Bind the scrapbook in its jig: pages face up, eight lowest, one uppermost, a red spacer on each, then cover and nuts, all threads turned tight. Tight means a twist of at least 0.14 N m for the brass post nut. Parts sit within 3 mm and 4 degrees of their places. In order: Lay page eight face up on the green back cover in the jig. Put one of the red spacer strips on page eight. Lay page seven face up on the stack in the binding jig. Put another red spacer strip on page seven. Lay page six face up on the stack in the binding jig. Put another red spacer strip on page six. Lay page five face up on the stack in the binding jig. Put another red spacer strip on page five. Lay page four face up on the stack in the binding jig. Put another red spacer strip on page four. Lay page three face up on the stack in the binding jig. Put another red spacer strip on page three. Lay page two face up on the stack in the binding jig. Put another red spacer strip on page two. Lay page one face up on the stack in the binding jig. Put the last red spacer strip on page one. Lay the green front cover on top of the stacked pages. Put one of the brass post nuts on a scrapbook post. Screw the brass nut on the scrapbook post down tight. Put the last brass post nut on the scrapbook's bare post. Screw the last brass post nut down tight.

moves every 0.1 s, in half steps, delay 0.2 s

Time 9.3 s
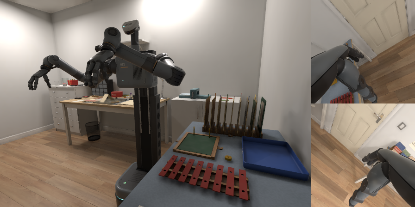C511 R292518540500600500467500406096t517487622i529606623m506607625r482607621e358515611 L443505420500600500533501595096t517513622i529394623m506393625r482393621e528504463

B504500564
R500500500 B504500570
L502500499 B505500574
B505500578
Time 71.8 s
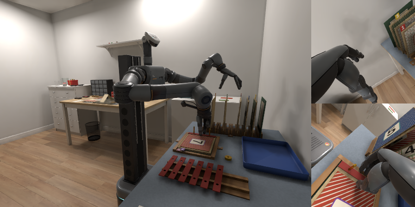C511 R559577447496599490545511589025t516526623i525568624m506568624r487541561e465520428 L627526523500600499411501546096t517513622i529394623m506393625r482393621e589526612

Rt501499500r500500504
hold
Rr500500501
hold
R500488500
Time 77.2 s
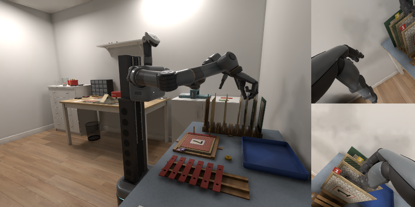C511 R621531456500600500589500455000t516539623i524555625m506555624r487540564e514508441 L627527523500600499411501546096t517513622i529394623m506393625r482393621e589526612

R464446422r500500497e463470472
R457460412
R452476408501500502500r500501497
R450494411504504503500
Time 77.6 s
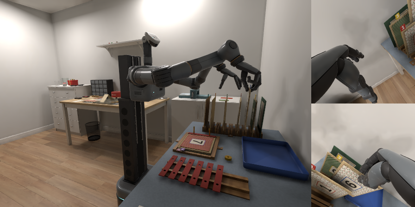C511 R614520441500600500589500455000t517539623i524555625m506555624r487540560e507502436 L627527523500600499411501546096t517513622i529394623m506393625r482393621e589526612

R446504418506508503500
R439514435514512506500r500501499
R430520448522518507500
R428522461525524509500
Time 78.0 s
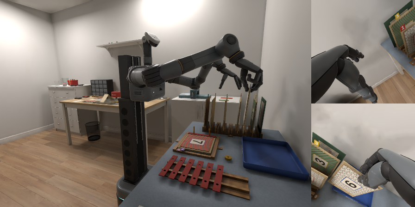C511 R601520424498600506587505451000t517539623i524555625m506555624r487541558e495503431 L627527523500600499411501546096t517513622i529394623m506393625r482393621e589526612

R427518463528526510500r500501499e444494484
R431512466530526509500
R433510467528524510500
R434512469528524510500
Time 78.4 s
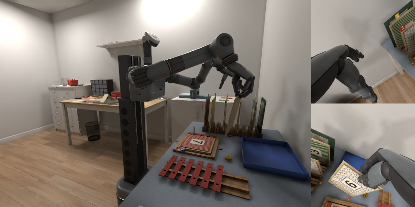C511 R586524416495596527576521438000t517539623i524555625m506555624r486543557e483502428 L627526523500600499411501546096t517513622i529394623m506393625r482393621e589526612

R434514469528526510500
R436516468531526511500
R439518469531524511500
R442522471528524510500
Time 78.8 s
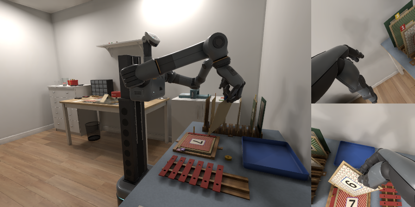C511 R572527411496588548561540432000t517539623i524555625m506555624r486543556e474502427 L627526523500600499411501546096t517513622i529394623m506393625r482393621e589526612

R441526472528524510500
R443530473528526510500
R447532476528526510500
R449534475528524510500
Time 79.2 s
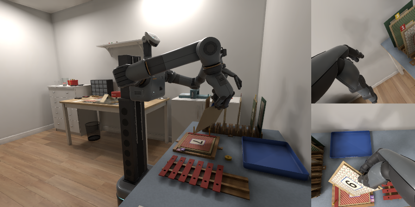C511 R559532405501576566545558432000t517539623i524555625m506555624r486543556e466502427 L627526523500600499411501546096t517513622i529394623m506393625r482393621e589526612

R451536476528524510500
R453540479530524509500
R454542481530524509500t505524490
R459542481528524510500
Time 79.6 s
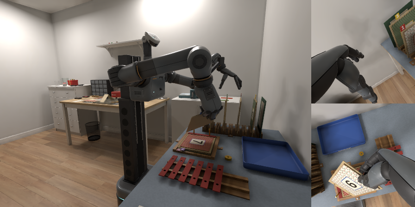C511 R549540401509560579529575440000t517539623i524555625m506555624r486543556e461503427 L627526523500600499411501546096t517513622i529394623m506393625r482393621e589526612

R461544482527526509500
R463546485528526510500
R466546486528524510500
R471546488528524510500e498510501
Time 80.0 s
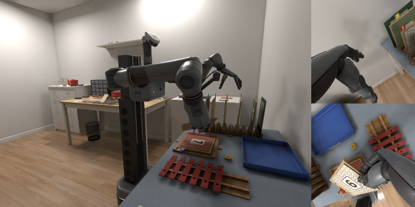C511 R541548398522543587513588453000t517539623i524555625m506555624r486543556e458505428 L627526523500600499411501546096t517513622i529394623m506393625r482393621e589526612

R475544491527524509500e500514500
R478538493527524509500e501520502
R482534496525522509500e506522499
R487526496519516506500
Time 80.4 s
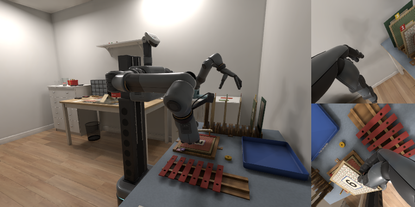C511 R536557395536526589500596472000t517539623i524555625m506554624r486543556e458509428 L627527523500600499411500546096t517513622i529394623m506393625r482393621e589526612

R493518499513510504500
hold
hold
R498500501
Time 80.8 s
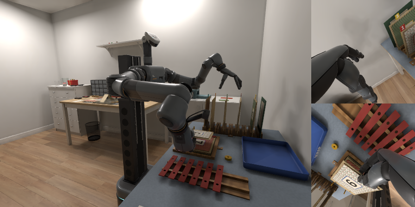C511 R534561395543518588495598482000t517539623i524555625m506554624r486543556e459511428 L627526523500600499411501546096t517513622i529394623m506393625r482393621e589526612

hold
hold
hold
R506494515504502498500
R511490530504504495500
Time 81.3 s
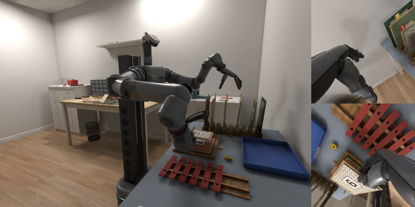C511 R534561395543519588495598482000t517539623i524555625m506554624r486543556e459511428 L627526523500600499411501546096t517513622i529394623m506393625r482393621e589526612

R514492540504506495500
R517494545
R517500541504502498500
R515504533
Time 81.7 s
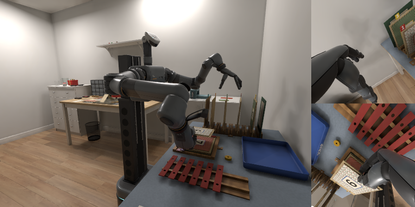C511 R536560400546516588497599484000t517539623i524555625m506554624r486543556e455509428 L627526523500600499411501546096t517513622i529394623m506393625r482393621e589526612

R511506521
R506506511
hold
hold
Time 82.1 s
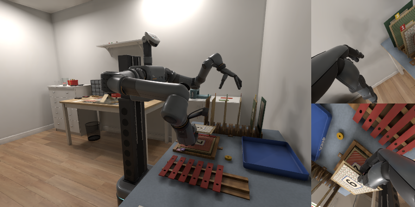C511 R540560407546514588497599486000t517539623i524555625m506554624r486543556e452508429 L627526523500600499411501546096t517513622i529394623m506393625r482393621e589526612

hold
R499502503
R499504503
R499506503
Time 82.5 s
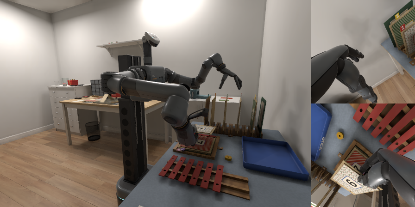C511 R540561408546514587497599486000t517539623i524555625m506554624r486543556e452508429 L627526523500600499411501546096t517513622i529394623m506393625r482393621e589526612

hold
R501506502
R500508500499502498500
R500512500
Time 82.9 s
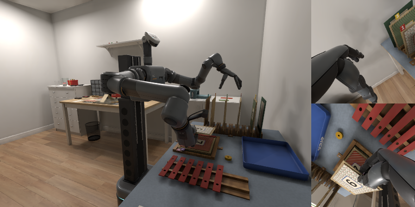C511 R540562408546514588497599486000t517539623i524555625m506554624r486543556e452508429 L627526523500600499411501546096t517513622i529394623m506393625r482393621e589526612

R500512500500500500500
R501516502
R501518502496500502500i499485493m500490495
R499520503495500503500
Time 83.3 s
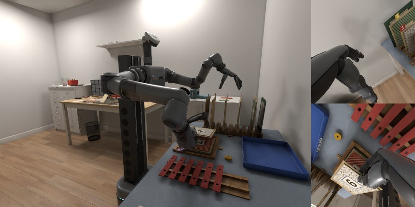C511 R540565408547514587498599485000t517539623i524555625m506554624r486543556e452510429 L627526523500600499411501546096t517513622i529394623m506393625r482393621e589526612

R499520503493500504500
R502516504495500503500
R502510504496500502500
hold
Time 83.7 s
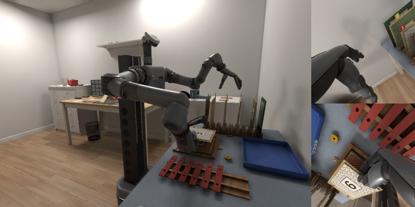C511 R540569408547519587495598481000t518539623i524555625m506554624r486543556e452510429 L627526523500600499411501546096t517513622i529394623m506393625r482393621e589526612

hold
hold
R501498506491500505500t501512496i499492497m500495498
R502496508480500508500t500499500i500499500m500499500
R504496512472500512500i500501500m500501500
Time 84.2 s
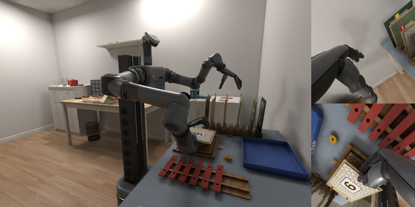C511 R540570408546520586495598480000t518540623i524556625m506554624r486543556e451510429 L627526523500600499411501546096t517513622i529394623m506393625r482393621e589526612

R504498512469500514500i500499500
R504500512466500517500i500500499
R505502509464500518500
R503504505465500516500t500494500i500504499m500506500r500500501
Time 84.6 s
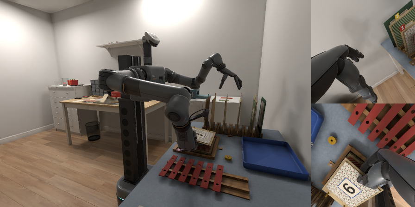C511 R540571409543542580485591461003t518538623i524558626m506556624r486543556e449503430 L627526523500600499411501546096t517513622i529394623m506393625r482393621e589526612

R501504502465500516500t500496500i500502499m500504500r500498503
R496500493467500515500t499490499i501507499m500510499r500498506
R491498482469500514500t499491500i501507500m500509500r500498507
R489496474471500513500m500506500r500499506
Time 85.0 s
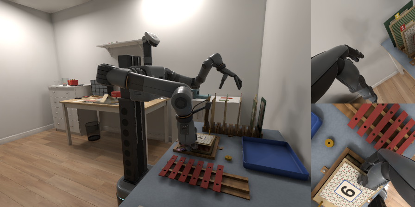C511 R540572409536565566475576439011t518534623i525561624m506561624r487542558e448499430 L627526523500600499411501546096t517513622i529394623m506393625r482393621e589526612

R489492470471496513500r500500504
R494486467475488508500
R502484465479480502500
R508484464481472498500r500500501
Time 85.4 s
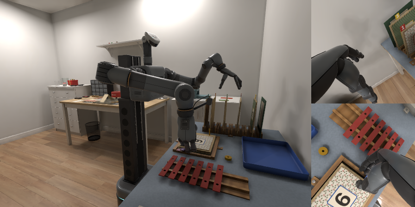C511 R537572403528581551470558424026t517526623i525568624m506568624r487540566e448498430 L627526523500600499411501546096t517513622i529394623m506393625r482393621e589526612

R511484465483466498500
R514488466485464497500
R513492469484464495500
R513498469484466495500
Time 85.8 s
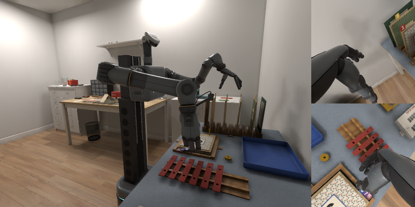C511 R538569396519587545485548414027t517525623i525568624m506568624r487540567e449498430 L627526523500600499411501546096t517513622i529394623m506393625r482393621e589526612

R511500469485464497500
R512504471487464496500e508500498
R512504471484464495500e502504499
R512502471484466495500e502508499
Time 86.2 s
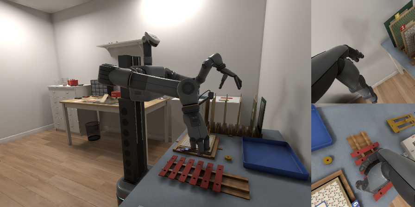C511 R541568389510591539511538408027t517525623i525568624m506568624r487540567e450500430 L627526523500600499411501546096t517513622i529394623m506393625r482393621e589526612

R510504472484466495500
R511502469486464494500
R511502469485464497500
R512504471485466497500
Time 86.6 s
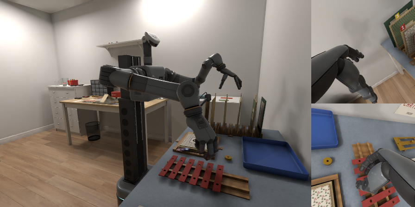C511 R543569381503596529539525412027t517525623i525568624m506568624r487540567e451502429 L627526523500600499411501546096t517513622i529394623m506393625r482393621e589526612

R512504471484464495500
R509502470484464495500
R510502472486464494500
R512504471486464494500
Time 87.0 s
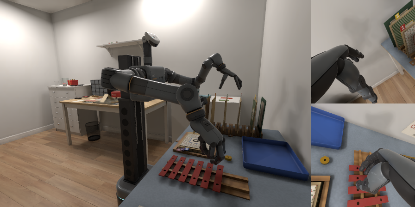C511 R546570374499598518562514423027t517525623i525568624m506568624r487540567e453505429 L627526523500600499411501546096t517513622i529394623m506393625r482393621e589526612

R511504469485466497500
R510504472485466497500
R509502475487468496500
R506500481489476497500
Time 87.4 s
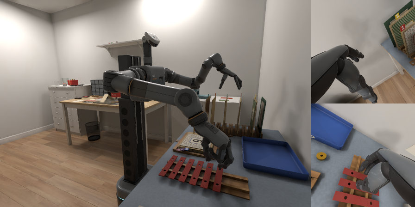C511 R548571367499600507581505441027t517525623i525568624m506568624r487540567e456508428 L627526523500600499411501546096t517513622i529394623m506393625r482393621e589526612

R503500487492484497500
R502502495
hold
hold
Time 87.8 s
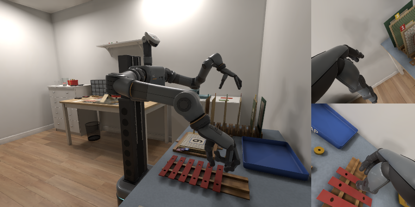C511 R549571363500600500589500455027t517525623i525568624m506568624r487540567e457510428 L627526523500600499411501546096t517513622i529394623m506393625r482393621e589526612

hold
R500510500
R501520497
R503524496501500502500
R503520496
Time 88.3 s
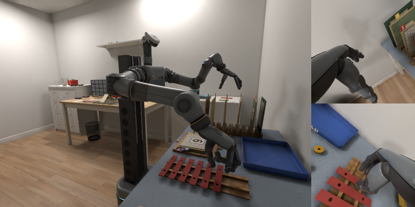C511 R549572363500600500589500455027t517525623i525568624m506568624r487540567e458511428 L627526523500600499411501546096t517513622i529394623m506393625r482393621e589526612

R501518497
R502516499
R504512498
R505506497
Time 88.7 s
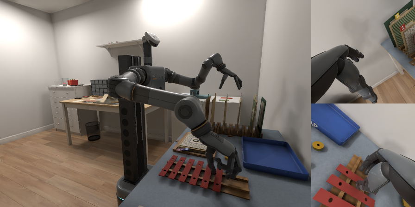C511 R550577362499600500589501455027t517525623i525568624m506568624r487540567e460514428 L627526523500600499411501546096t517513622i529394623m506393625r482393621e589526612

R510504497
R510502497
R504498498
R496498500t500501500
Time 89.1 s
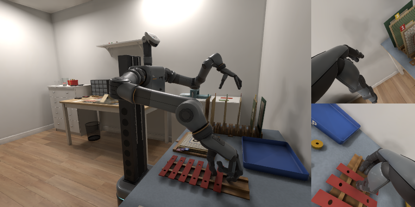C511 R551578362499600500589501455027t517525623i525568624m506568624r487540567e462515428 L627526523500600499411501546096t517513622i529394623m506393625r482393621e589526612

R495502503
R495504503
R498506501
R500508500
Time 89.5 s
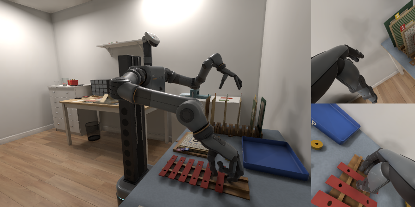C511 R551579362499600500589501455026t517526623i525568624m506568624r487540567e461515428 L627526523500600499411501546096t517513622i529394623m506393625r482393621e589526612

hold
hold
Rt500502500i500498500m500498500
Rt500504500i500496500m500496500
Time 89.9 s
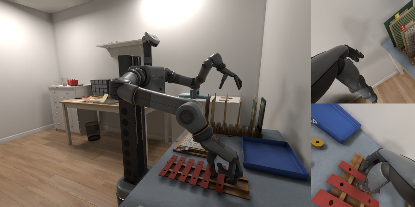C511 R551580362499600500589501455026t517526623i525568624m506568624r487540567e461516428 L627526523500600499411501546096t517513622i529394623m506393625r482393621e589526612

Rt500504500
Rt500504500i500496500m500496500
Rt500504500i500496500m500496500
Rt500499500i500501500m500498500
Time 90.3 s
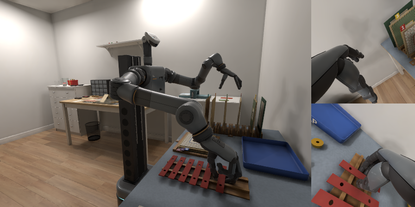C511 R551580362499600500589501455019t517529624i525564625m506564624r487540567e461516428 L627526523500600499411501546096t517513622i529394623m506393625r482393621e589526612

Rt501504498i500499499r500500499
Rt501510497i500496498m500497498r500500497
R500498500t501514496i500494498m500496497
R500486504500498500500t501512497m500495498r500500497
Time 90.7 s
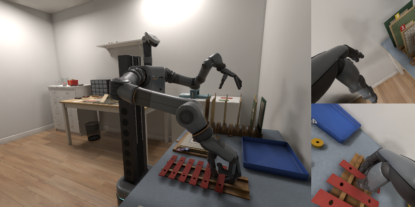C511 R551580362499600500589501455017t517530623i525564624m506563624r487540566e461516428 L627526523500600499411501546096t517513622i529394623m506393625r482393621e589526612

R501470511500494500500r500500497
R501452529500486500500r500500497e483466498
R505440549500480500500r500500497
R506438569500472500500r500500497
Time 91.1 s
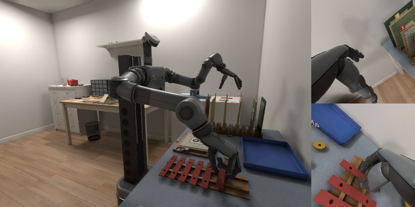C511 R551574365499600500591500459016t517531623i525563624m506563624r487540562e459512428 L627527523500600499411501546096t517513622i529394623m506393625r482393621e589526612

R507444584502466499500
R509464596502464499500r500501498
R510482607503462501500
R510494612503462501500
